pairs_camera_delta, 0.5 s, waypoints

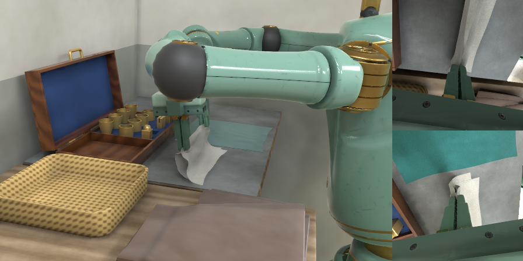R 21 -23 1216, 10 96 25, 96 -3 -27, 2. L -28 31 1029, 9 96 27, 97 -2 -26, 2. Base. Camera 411, 5 -95 -29

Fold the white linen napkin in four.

R: position x=-31 y=+19 z=+16 rotation rx=+0.2 ry=+0.0 rz=-0.1 grip=-2 | L: position x=-31 y=+19 z=+16 rotation rx=-0.1 ry=+0.0 rz=+0.0 grip=-2 | base forward=+0 left=+0 turn_left=+0.0
